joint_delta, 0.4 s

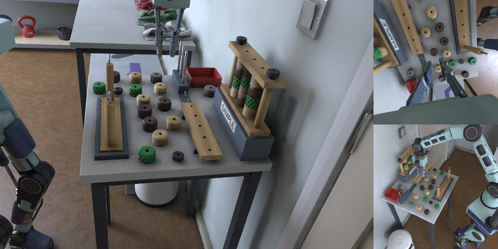R joints 0 41 35 85 -25 62 -73, 543 211 205, -1 -1 -100, -92 -39 1, 24. Torso joints 417. Camera 726 -631 541, -9 82 -57, 98 19 11

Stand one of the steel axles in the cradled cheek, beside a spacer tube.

R371606482306482576546500
